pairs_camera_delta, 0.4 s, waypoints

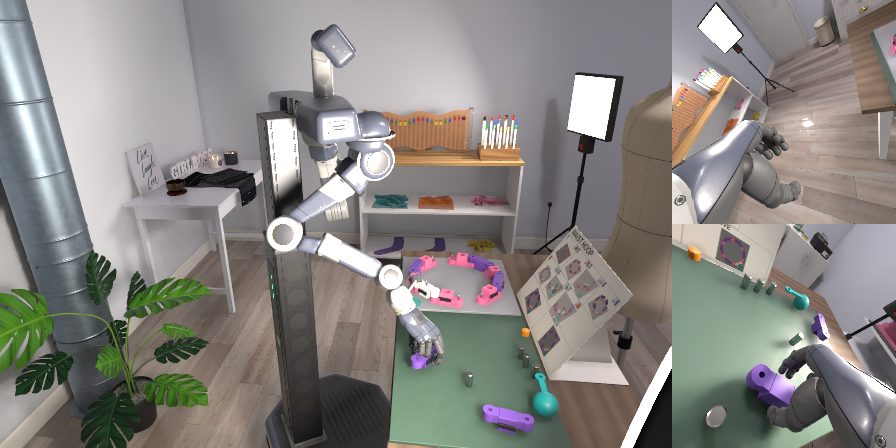R 242 356 1235, 4 93 38, 74 23 -63, 49, tips 15 15 124, 23 79 125, 7 79 125, -10 40 66, -21 39 59. L 77 -129 1983, 4 92 38, -90 20 -38, 49, tips 15 -15 124, 21 -79 125, 4 -79 125, -12 -79 122, -28 -81 109. Base. Camera 849, -4 -92 -38

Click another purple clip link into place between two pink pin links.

R: position x=+0 y=+3 z=+1 grip=-14 thumb thumb_x=+0 thumb_y=+7 thumb_z=+0 index index_x=+0 index_y=-8 index_z=+0 middle middle_x=-1 middle_y=-8 middle_z=+0 ring ring_x=+0 ring_y=+0 ring_z=+0 little little_x=+0 little_y=+0 little_z=+0 | L: position x=+0 y=+0 z=+0 rotation rx=-0.1 ry=+0.0 rz=+0.0 grip=+1 thumb thumb_x=+0 thumb_y=+1 thumb_z=+0 index index_x=+0 index_y=+0 index_z=+0 middle middle_x=+0 middle_y=+0 middle_z=+0 ring ring_x=+0 ring_y=+0 ring_z=+0 little little_x=+0 little_y=+0 little_z=+0 | base forward=+0 left=+0 turn_left=+0.0
